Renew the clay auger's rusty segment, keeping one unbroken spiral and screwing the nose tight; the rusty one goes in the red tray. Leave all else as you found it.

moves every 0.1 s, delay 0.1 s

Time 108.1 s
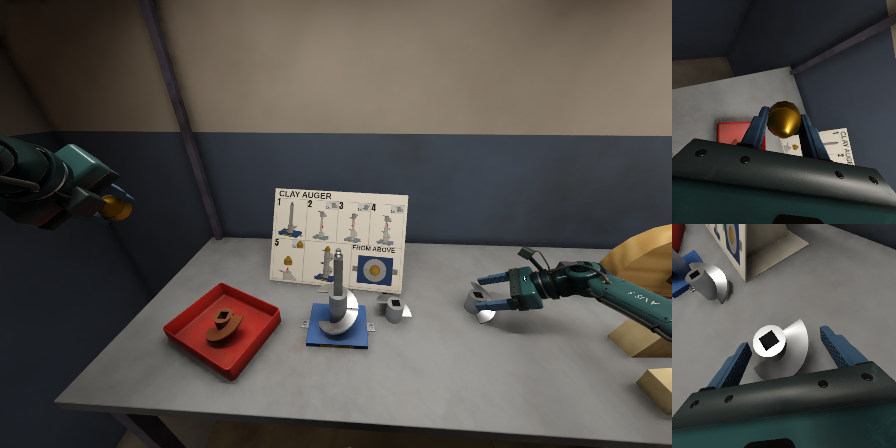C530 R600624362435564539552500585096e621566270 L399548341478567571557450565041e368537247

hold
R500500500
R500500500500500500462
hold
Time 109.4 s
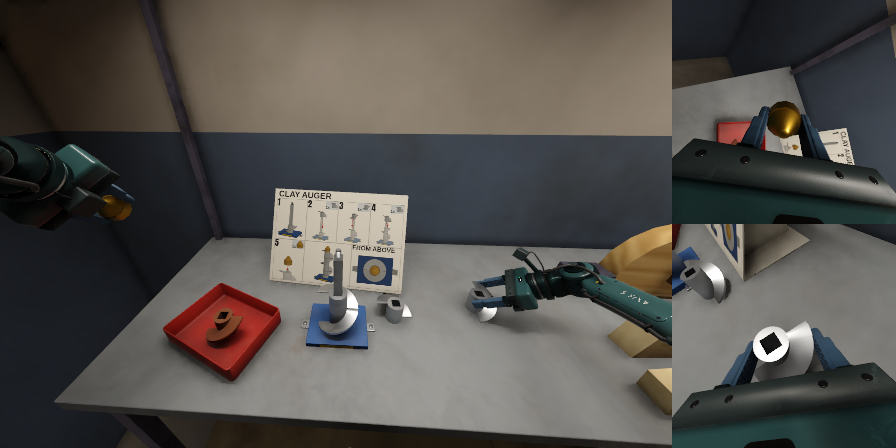C530 R599623362435565539552500585071e620566270 L399548341478567571557450565041e368537247

R486451497500507501500e517477481
R474452496500512501500
R465459494500516500500
R460463493500518501500
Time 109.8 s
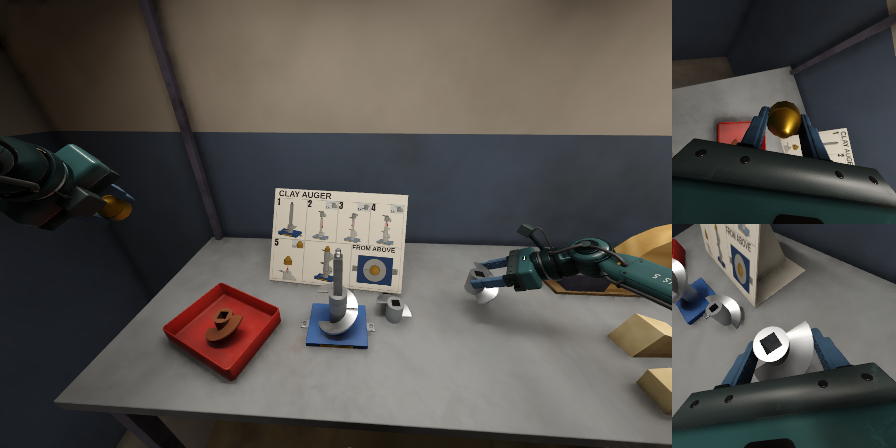C530 R591605362441565548563500578071e627556263 L399547341478567571557450565041e368537247

R460464493500518501500
R462467493500517502500
R463468493499517502500
R464469492499517502500
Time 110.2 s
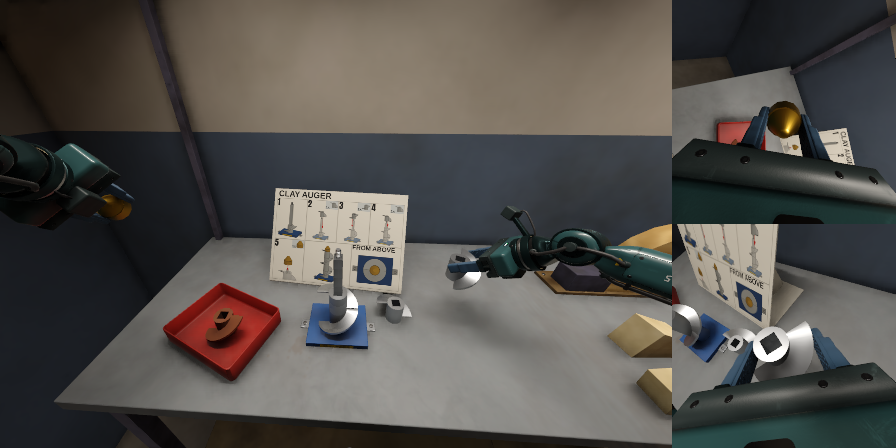C530 R576591359455565562580499559071e631548257 L399547341478567571557450565041e368537247

R463468493500517501500
R463468493500518501500
R461465493500519501500
R460464492500520501500
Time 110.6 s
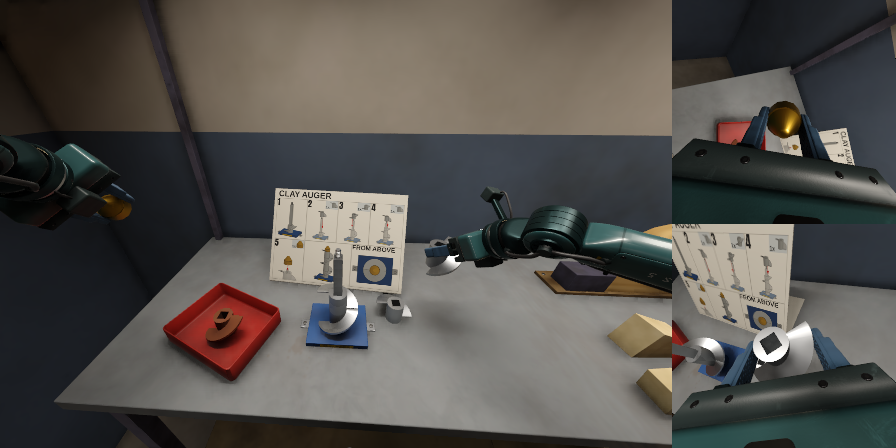C530 R560578356472565571593500537071e628543262 L399547341478567571557450565041e368537247

R460464491500521501500
R459465491500521501500e463475545
R458467491500520501500e455471545
R457472491500520501500e447473544
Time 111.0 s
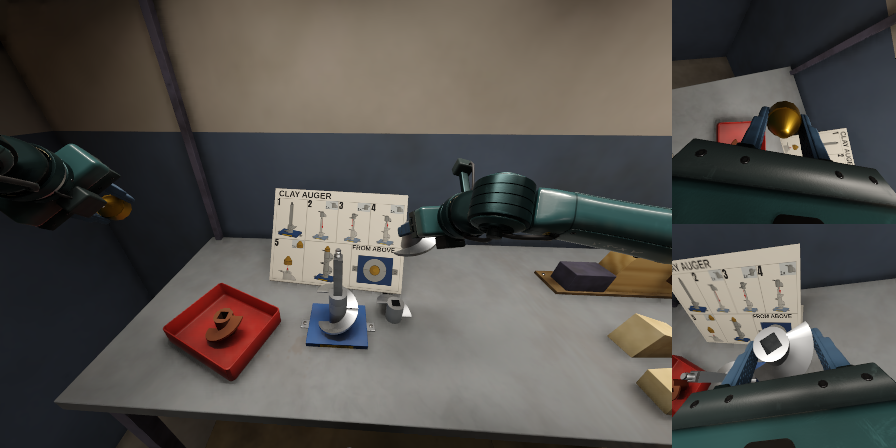C530 R543564353493565576600500509071e617535278 L399548341478567571557450565041e368537247

R455479490500520501500e440475541
R453485489500520500500e433478537
R451491488500520500500e427482531
R450497487500519501500e426480521
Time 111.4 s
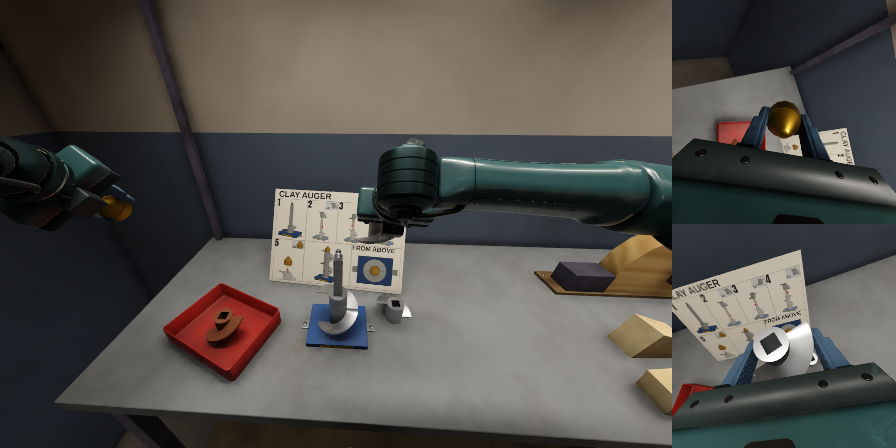C530 R524557349516564575598500479071e593525295 L399548341478567571557450565041e368537247

R454502488500517501500e431476510
R464507490501514500500e443478502
R480512494501508500500e465484498
R492514497e484491498
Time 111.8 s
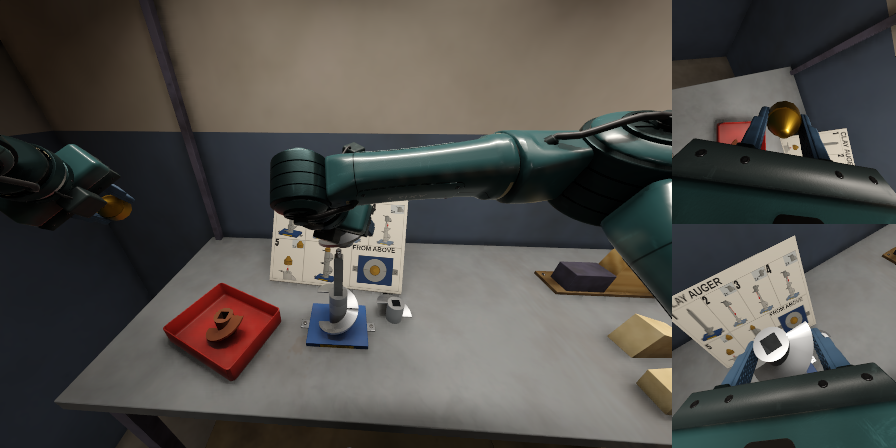C530 R507558345533564569590500457071e566516300 L399548341478567571557450565041e368537247

R500508499500500501500e495496499
R500502499e498499499
hold
R500498499500500500500
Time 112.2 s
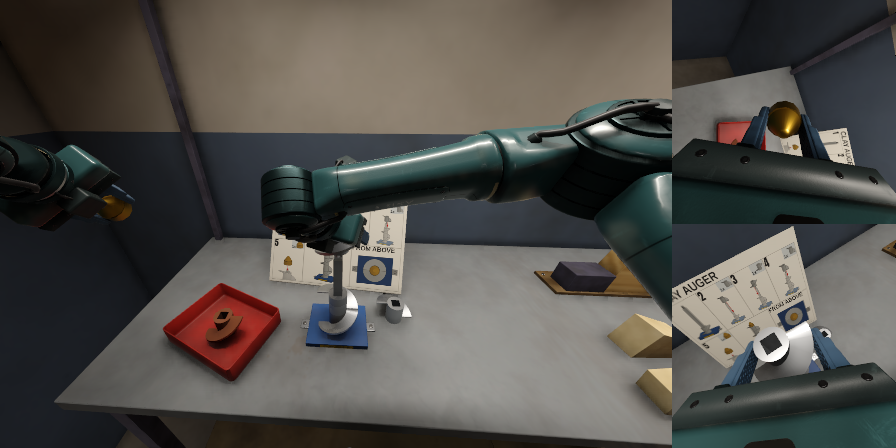C530 R506562344533564569590500457071e562514300 L399548341478567571557450565041e368536247

R501499499
R501501498500501500500
R500503498
R499504498501501499500
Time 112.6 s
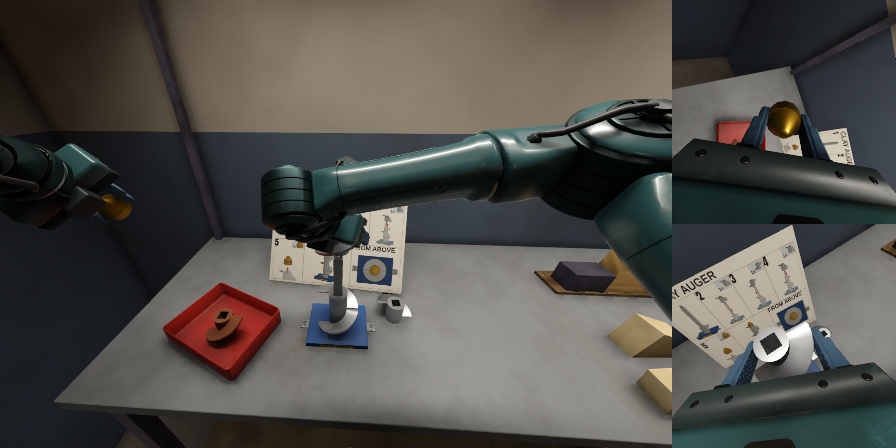C530 R506563344534565569590500456071e562514300 L399547341478567571557450565041e368537247

R499504498
R499504498
R500504499
R500505499
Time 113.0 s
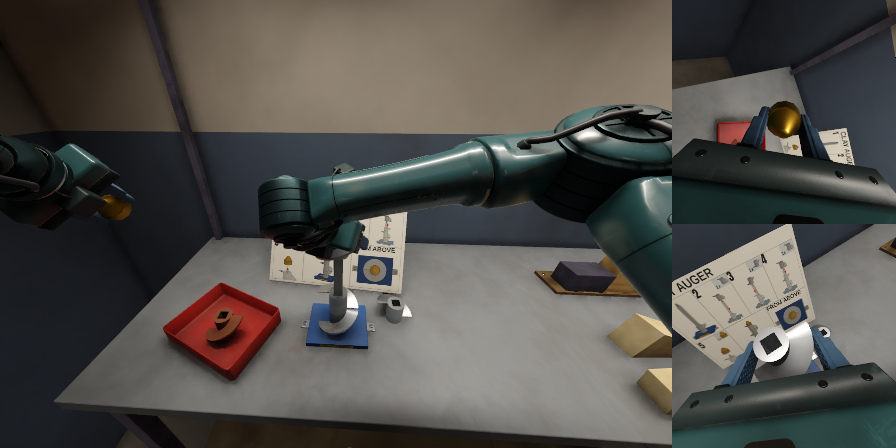C530 R506565344535564569590499455071e560515300 L399547341478567571557450565041e368537247

R500505499
R500504499
R500504499
R500504499
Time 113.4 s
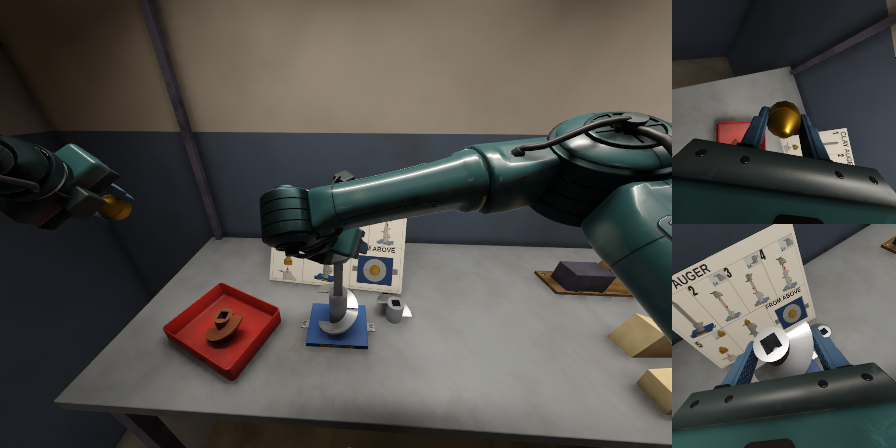C530 R506568344535564569590499455071e560516301 L399547341478567571557450565041e368537247

R500503499
R500501499
hold
hold
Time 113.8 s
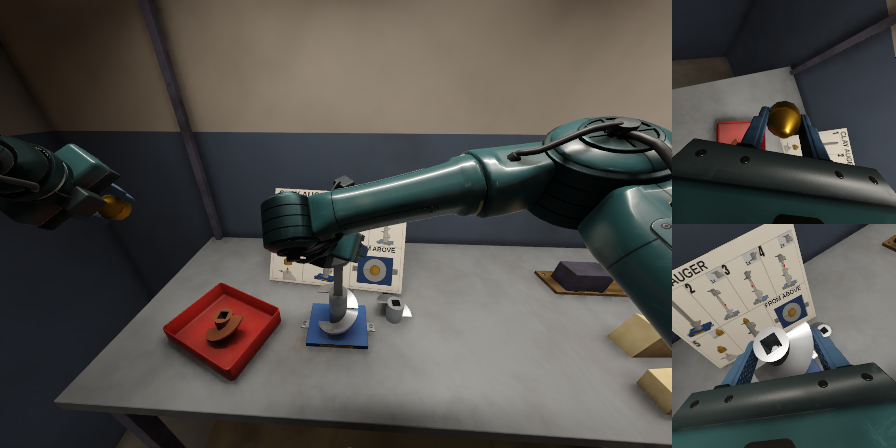C530 R506569344535564569590499456071e560517301 L399547341478567571557450565041e368537247

R500500499
R500510499
R500521499
R500528499
R500531499
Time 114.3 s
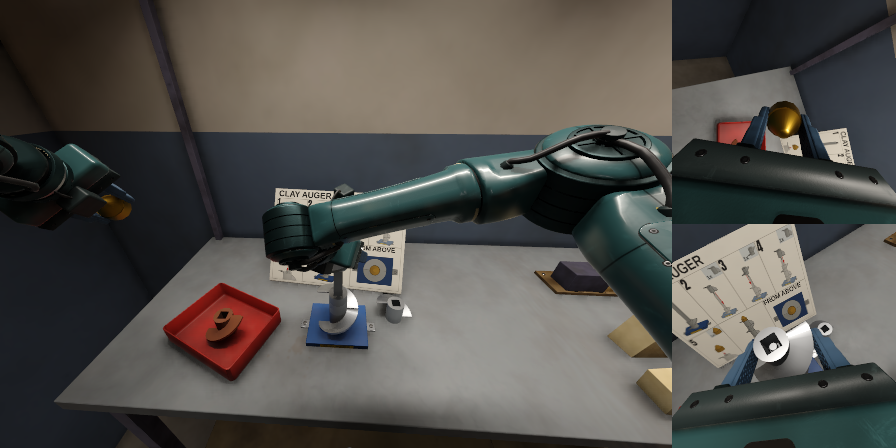C530 R506572344535564569590500455071e560520302 L399547341478567571557450565041e368537247

R500532499
R500531499
R500525499
R500517499
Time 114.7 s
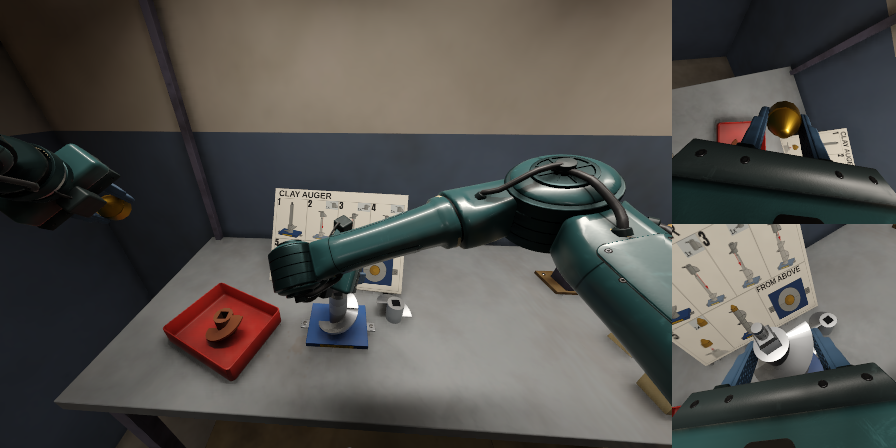C530 R506586344535564569590499456071e558527304 L399547341478567571557450565041e368537247

R501510499
R501508499500500500525
R501505499
hold
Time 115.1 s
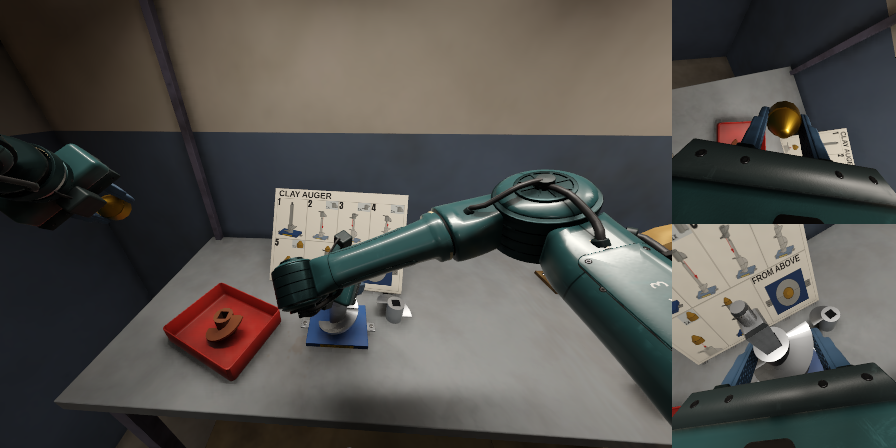C530 R506593344535563569590500456072e557531305 L399547341478567571557450565041e368537247

hold
hold
hold
hold
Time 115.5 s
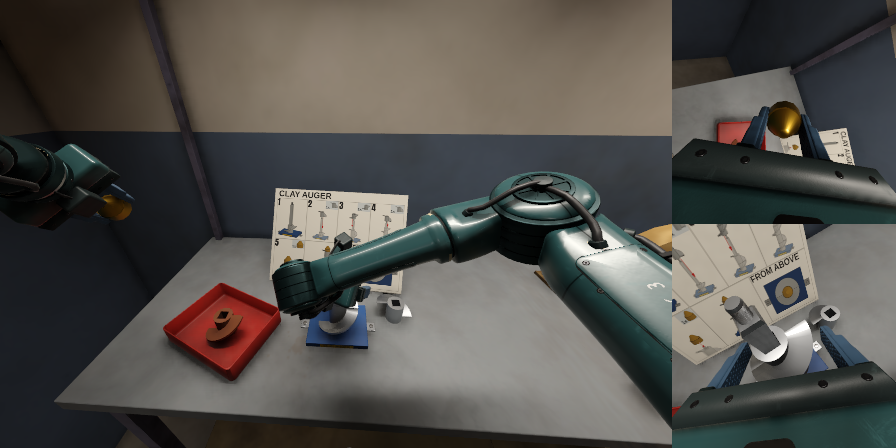C530 R506594344535564569590499456096e557531305 L399547341478567571557450565041e368537247

hold
R496489493
R492478485e495485497
R489469479e493477495
R491466477500499500472e493468491
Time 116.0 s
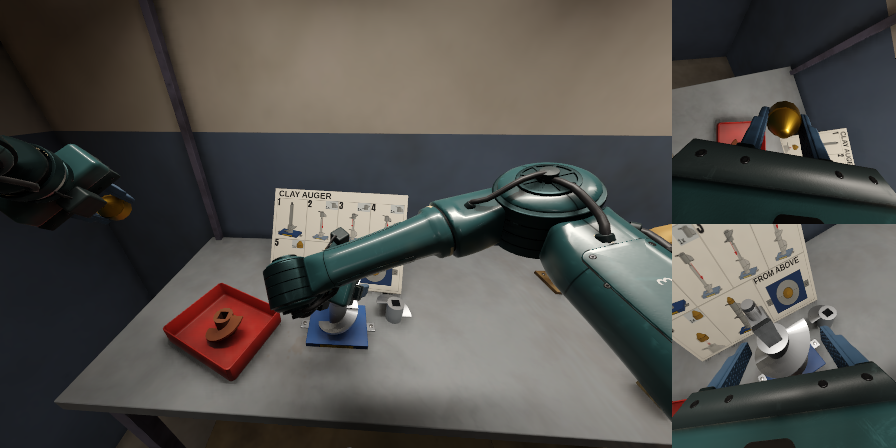C530 R504589340534564569590500456096e556529305 L399548341478567571557450565041e368537247

R500467475500495500500e506465489
R512472474500491500500
R528484479500486501500
R539496486500483501500
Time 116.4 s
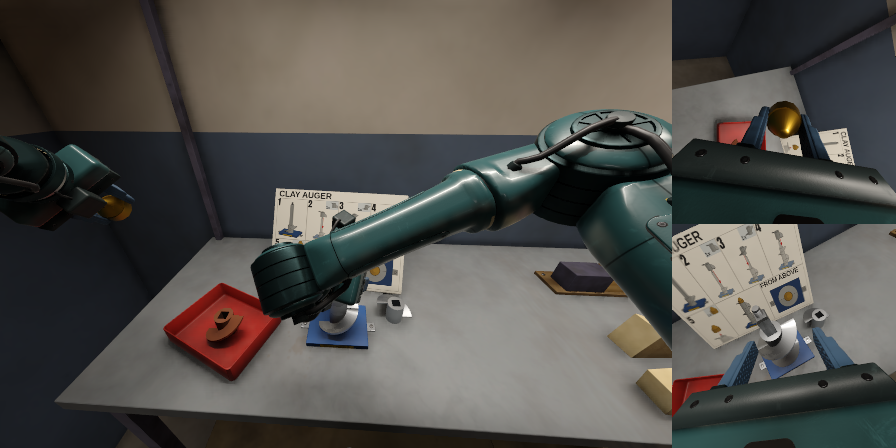C530 R505576330528564572593500464072e558516301 L399548341478567571557450565041e368537247

R542507494499482500500
R538515500499481499500
R532524507500481500500e558513483
R527531512500481500500e553519482
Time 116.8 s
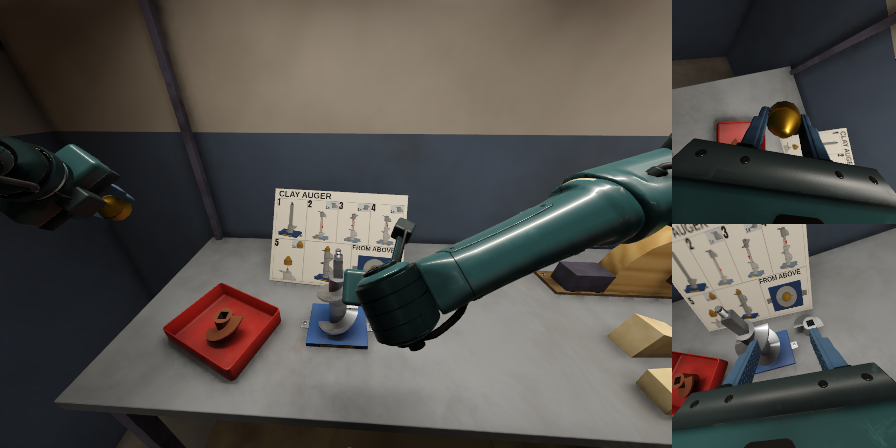C530 R522580328507564576600500491068e584515296 L399548341478567571557450565041e368537247

R524536517500481500500e548524481
R523538519500481500500e547529478
R523538519500481501500e546538474
R523539519500481501500e545545470
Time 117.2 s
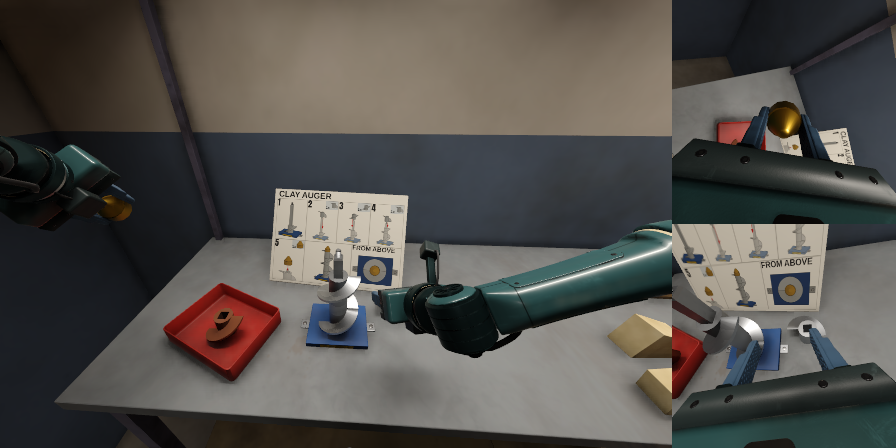C530 R532595335486564575598500519068e604525288 L399548341478567571557450565041e368537247

R524538519500482500500e537547469
R523535518501483500500e527538472
R518527514501487500500e517526479 Le500500500
R512518510501491500500e509518487
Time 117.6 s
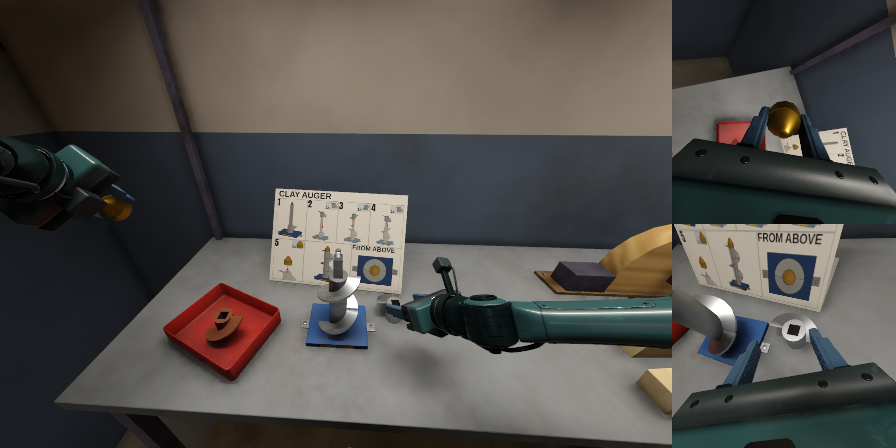C530 R541611342467564569590500543068e620542276 L399548341478567571557450565041e368537247

R505508505500495500500
hold
R500500500
hold
R500501501
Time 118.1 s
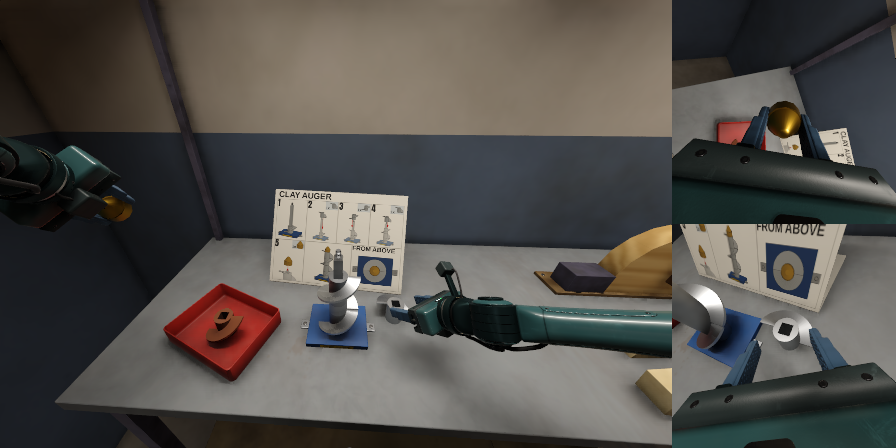C530 R543614344463564567587500549068e622547273 L399548341478567571557450565041e368537247

R497509508e497512504
R494519515500500501500e492525508
R492525517e490527510
R493524517e488526510
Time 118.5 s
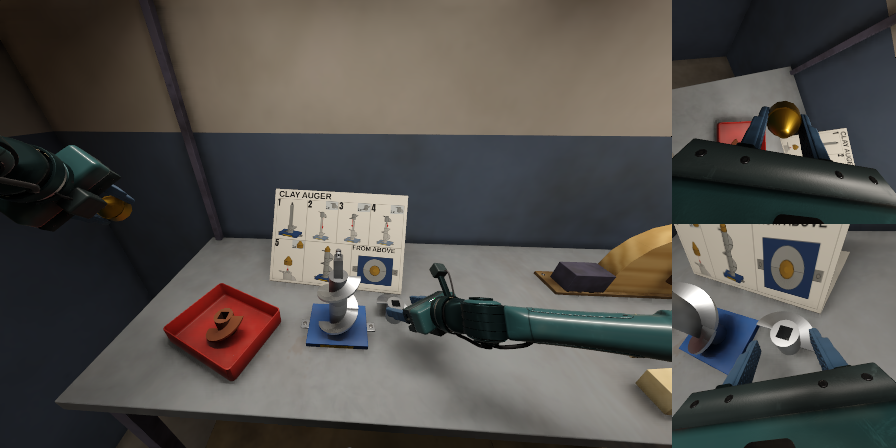C530 R541619348463564567588500548068e621552274 L399548341478567571557450565041e368537247

R494519514e490520508
R495513509e493514505
R497506504e497506502
R499502501e499503500
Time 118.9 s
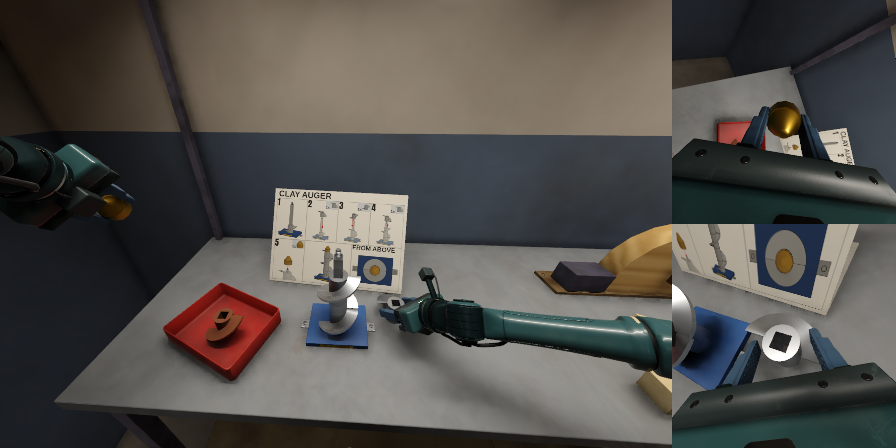C530 R539626353462564567587501549068e617560278 L399548341478567571557450565041e368537247

hold
R501500500500500500463
hold
hold
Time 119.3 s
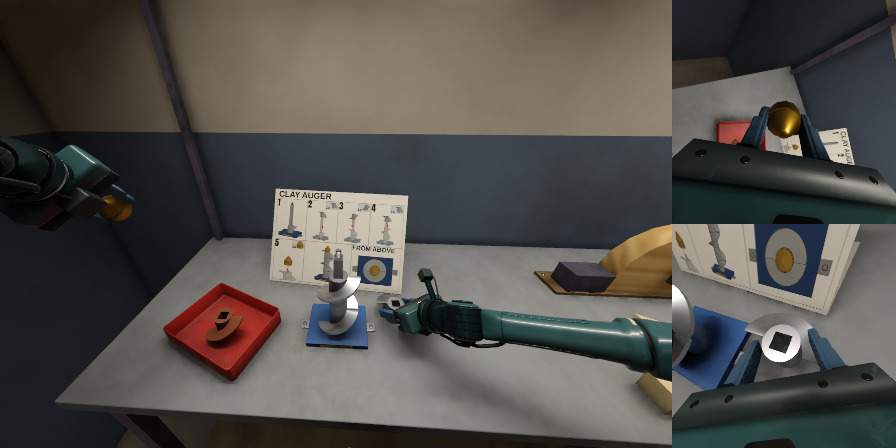C530 R539627353462564567587500549060e616561278 L399548341478567571557450565041e368537247

hold
hold
hold
hold
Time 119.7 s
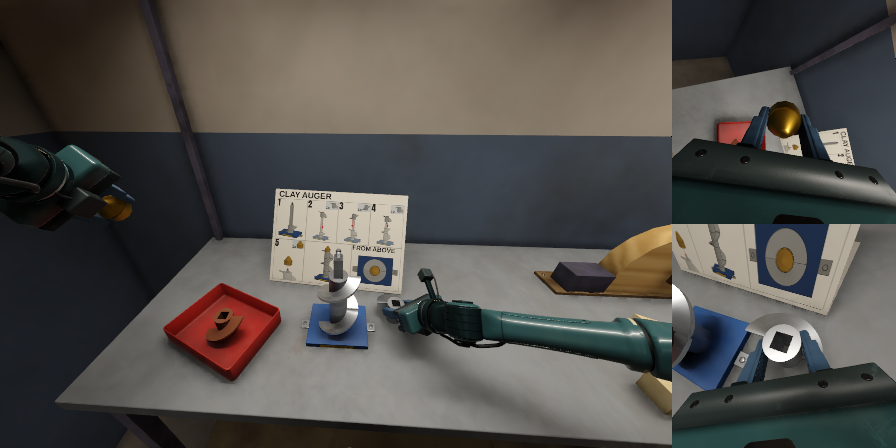C530 R539627353463564567587500549044e616561278 L399548341478567571557450565041e368537247

hold
R500487500
R500473500
R497459502
R493453501e503472502
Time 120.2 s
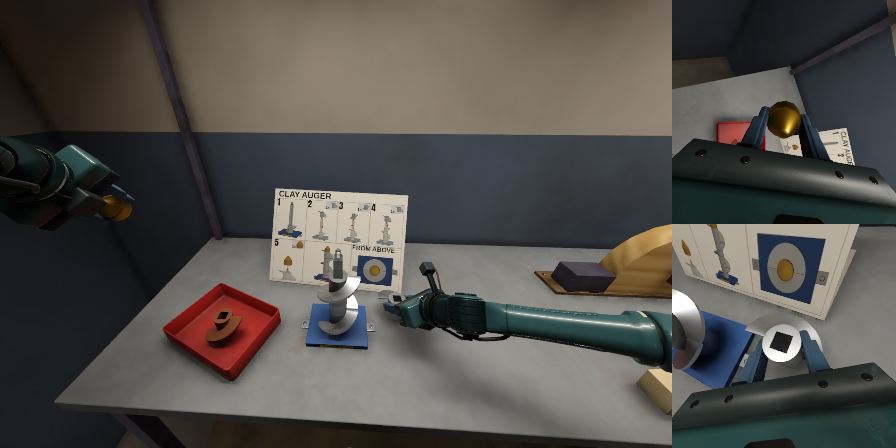C530 R539621353463565566588501548043e617558277 L399548341478567571557450565041e368537247

R487450502e498473506
R481449504e494472510
R477449506e490474512
R475450506e486474514
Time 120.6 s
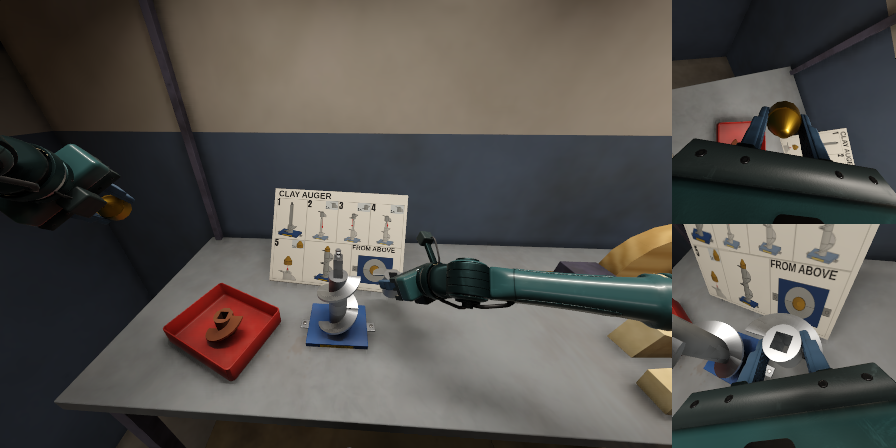C530 R533601355463565567588501548043e616547280 L399548341478567571557450565041e368537247

R475451506501501501500e484476514
R475451506e483476513
R475450506e480474513
R475450506e479474512
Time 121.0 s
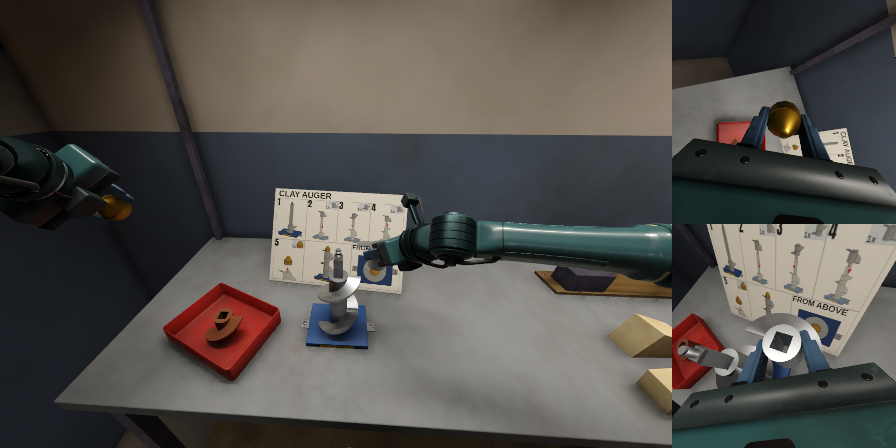C530 R522581357463564567588501547043e610536286 L399548341478567571557450565041e368537247

R475451505501501500500e479476511
R474453502e478475509
R471463488e480478507
R470474475e481482506
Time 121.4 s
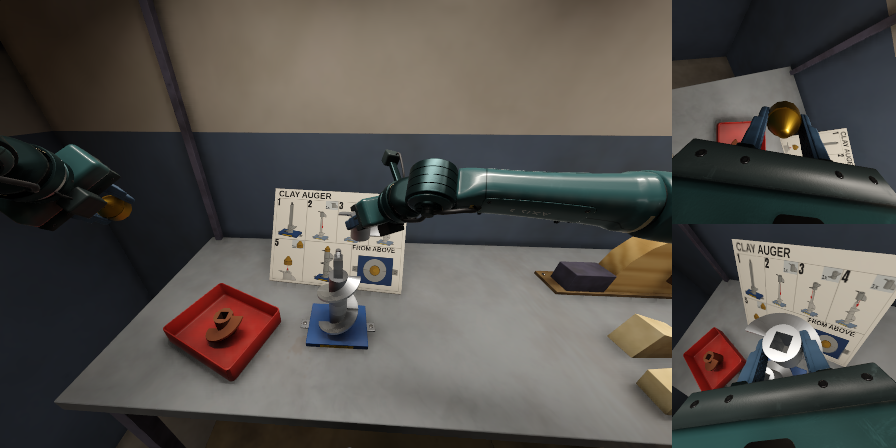C530 R512562359464564568589501546043e601526290 L399548341478567571557450565041e368536247

R473491468e485489505
R480503471e488496505
R489512482500501501500e494502504
R496513492e497506504
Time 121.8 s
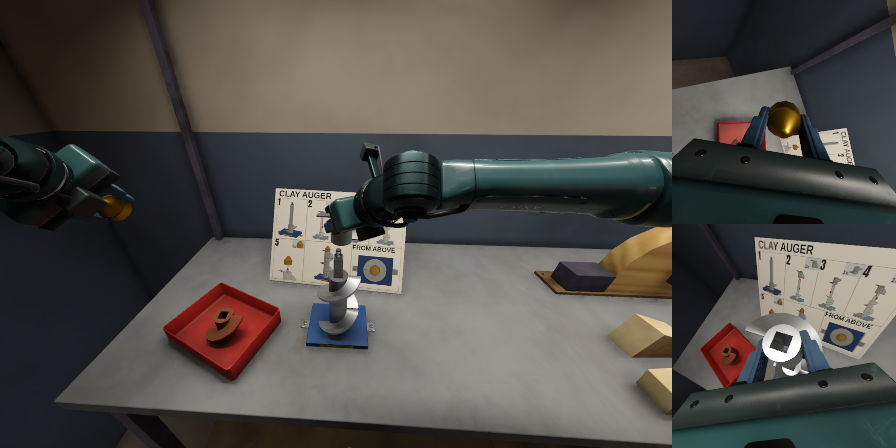C530 R501560347464564568589501546043e595521293 L399548341478567571557450565041e368537247

R500510498500500500500e499504502
hold
R500498499
hold
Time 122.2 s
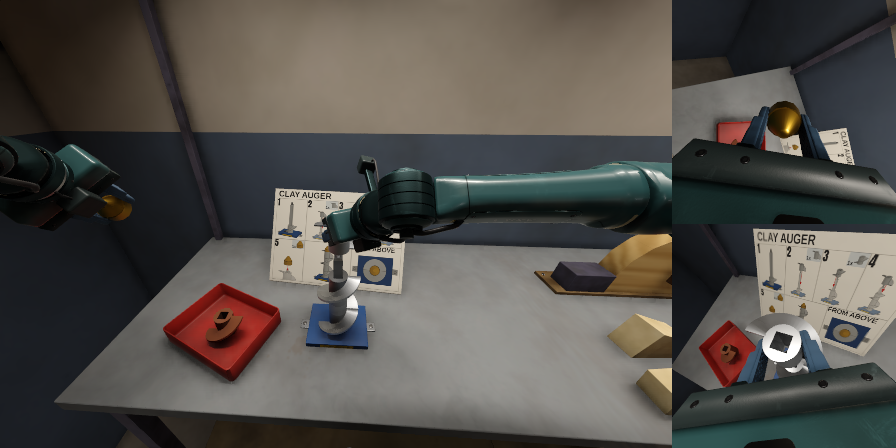C530 R501563346464564568589501546043e594522294 L399548341478567571557450565041e368537247

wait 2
R501499499
R500502499501500500500
R500504499
R500504499501500500500
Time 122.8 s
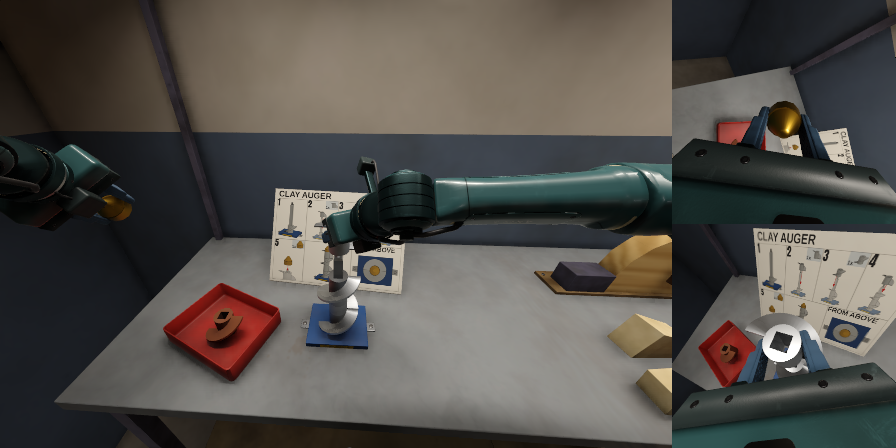C530 R501564346464564568589501546043e594523294 L399548341478567571557450565041e368537247

R500504499
R500504499
R500504499
R501504499
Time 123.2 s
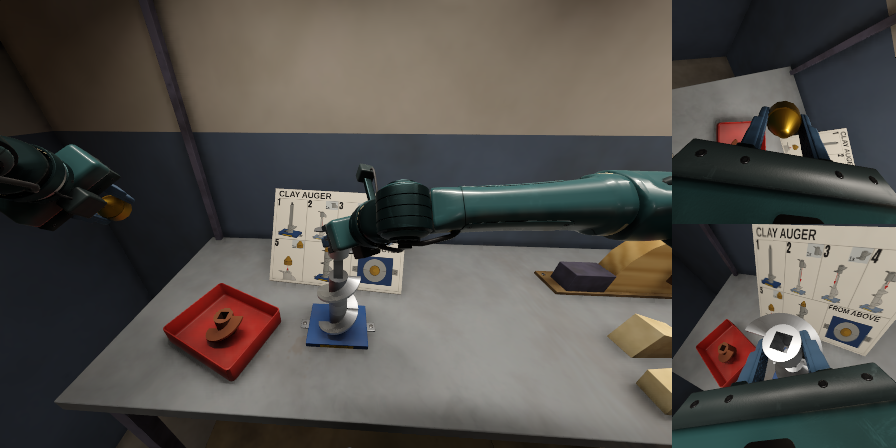C530 R501567346464564568589501546043e594524294 L399548341478567571557450565041e368537247

R501504499
R501504499
R500504499
R500504499
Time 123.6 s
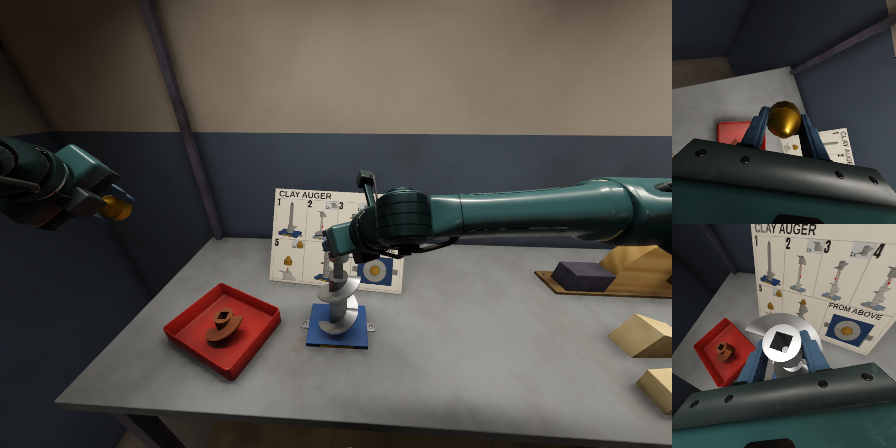C530 R501569346464564568589501546043e594526295 L399548341478567571557450565041e368537247

R500504499
hold
hold
hold
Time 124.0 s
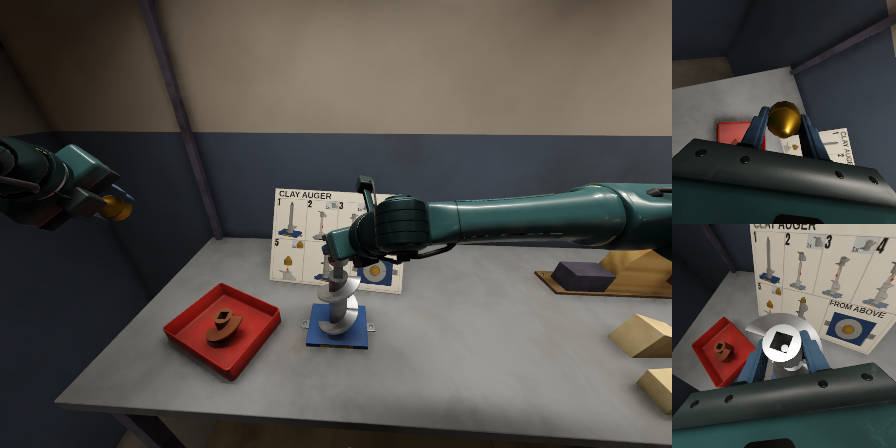C530 R500571346464564568589501546043e594527295 L399548341478567571557450565041e368537247

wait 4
R501509500
R501520500e499510503
R501524499e499511503
R500518499e497509503
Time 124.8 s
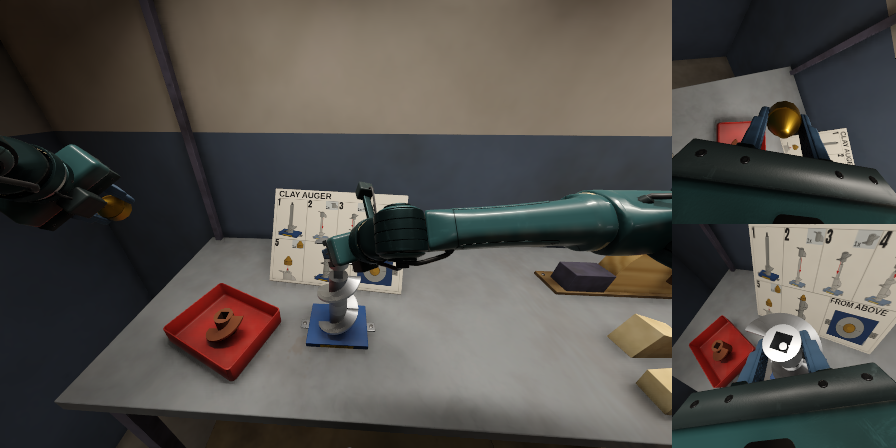C530 R501576346464564568589501546043e594529296 L399548341478567571557450565041e368537247

R500512499
R500509500500500500524
hold
hold
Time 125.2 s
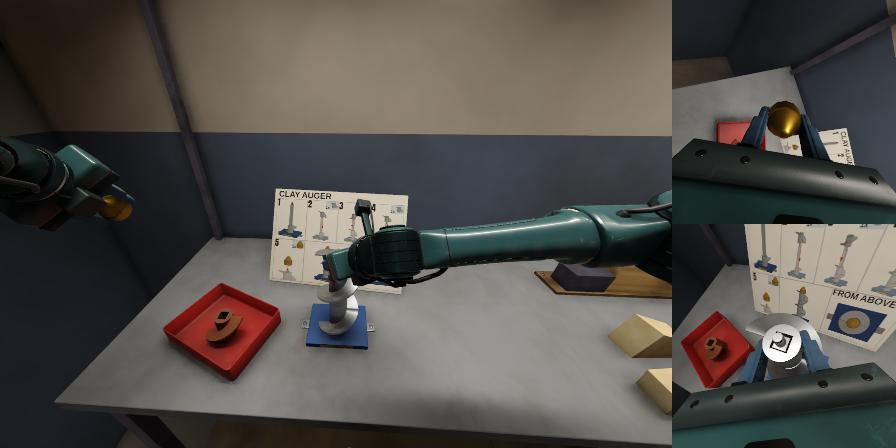C530 R500582346464563568589501546045e593533297 L399548341478567571557450565041e368537247

R501502499
hold
hold
hold
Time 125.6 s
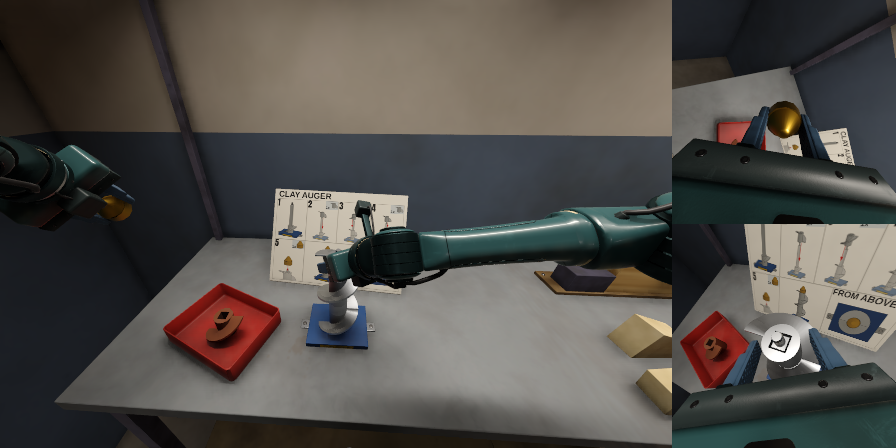C530 R501582346464563568589501546067e593533297 L399548341478567571557450565041e368537247

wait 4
R500501500
hold
R500500500
hold
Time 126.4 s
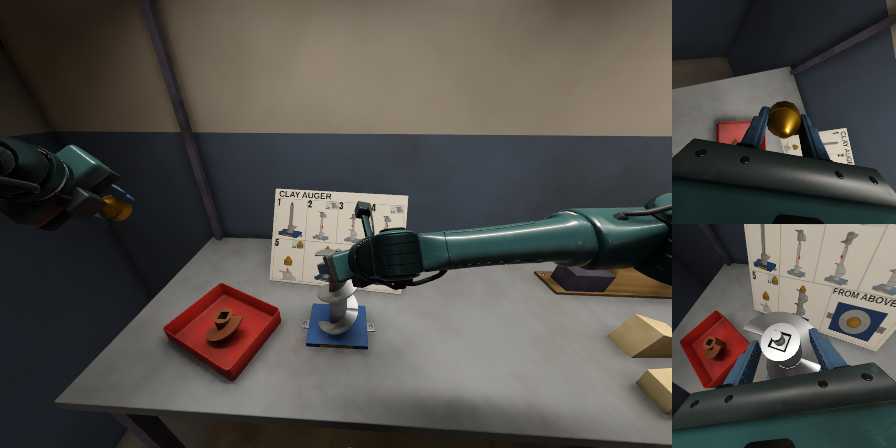C530 R501583346464564568589501546067e593533297 L399548341478567571557450565041e368537247

R501498499 L503499500
R504489492 L514501500498498498500
R508478485 L528503500495495496500
R511470479 L542504500491493494500
R515467477e515477485 L551505501490492493500e523458536
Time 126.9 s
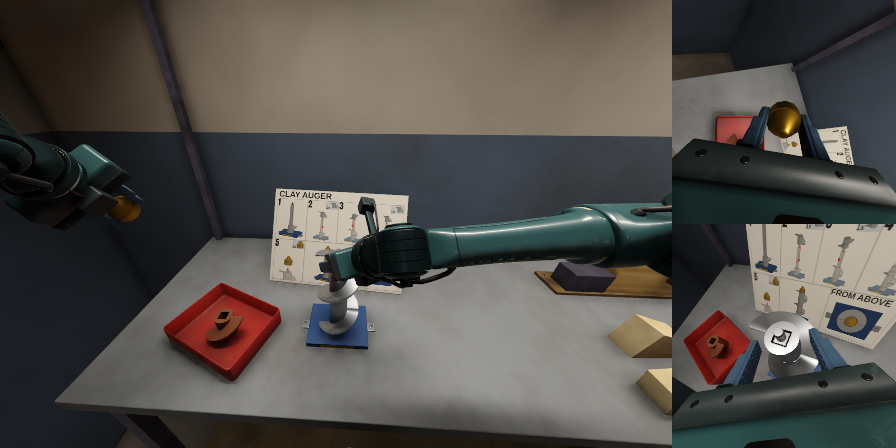C530 R502578343464564568589501546067e596531295 L405549341478570568554451569041e369532251

R522467479500501500500 L556506501489491493500e528457539
R531471483500502500500 L556506500489491493500e533461539
R543481490500503500500 L557506500489491492500e536468538
R552490497500504499500 L557505501489491492500e539472536
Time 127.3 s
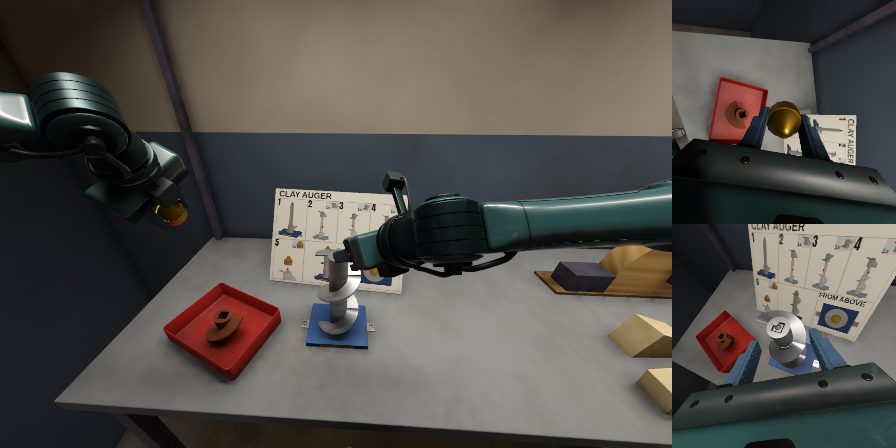C530 R511565335465563569590501545067e605523287 L427551342478582553539458582041e380515267

R557495501500504499500 L557506501489491492500
R557496503500504500500 L557505501490491492500
R557497504500504500500 L557506500490491492500
R557497503500504500500 L557505500489492492500
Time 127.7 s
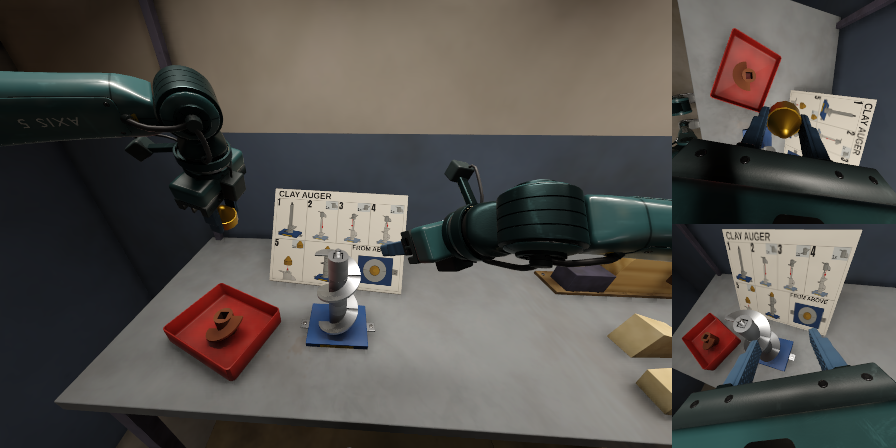C530 R534562335469563571592500540067e621527270 L451554342482591536523468592041e397506282

R557497503500505500500e523514454 L557505501489492492500
R557497503499505500500 L557505501490491492500
R556496503500504499500 L557505500490491492500e546501521
R553496503500504499500 L556505500489491492500e546504518
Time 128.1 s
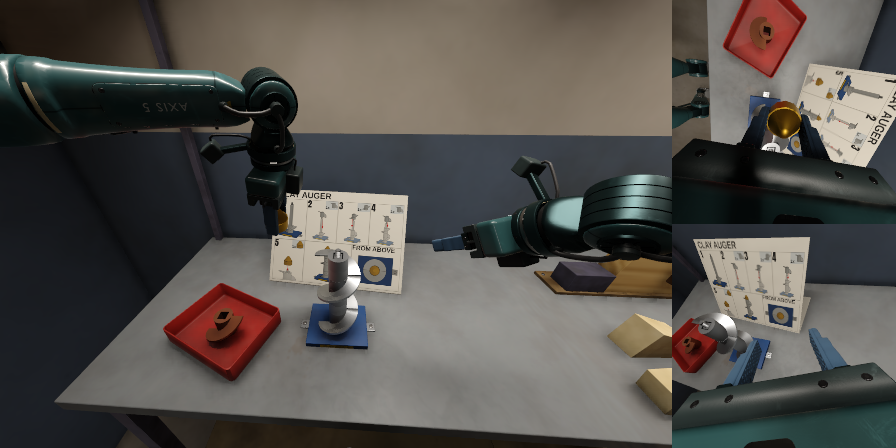C530 R558560336474564572594501534067e632534251 L475557343489598519508482598041e416504294

R541497502 L553507501490492492500e543508516
R527499501500502500500 L547510501492493493500
R513499501 L532515501494495495500
L518520500497497497500
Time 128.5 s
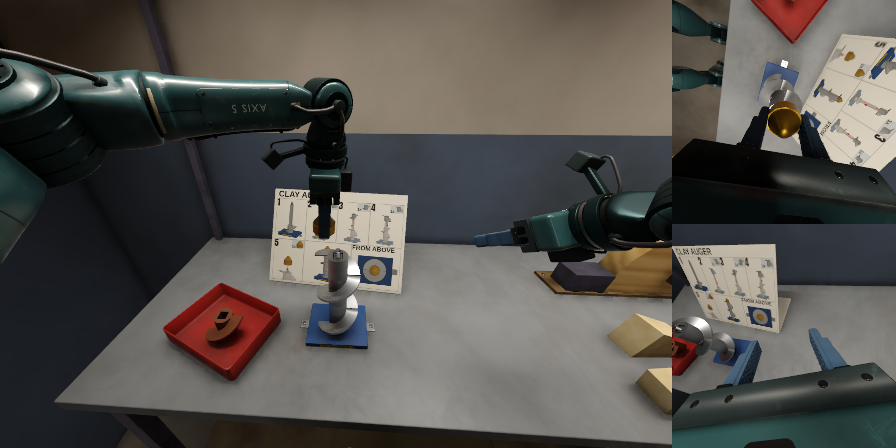C530 R574559337477564573595500530067e635539240 L495559343497600505496495600041e434507301

L507521501
L501517500
L499509500500500500500
L499503500
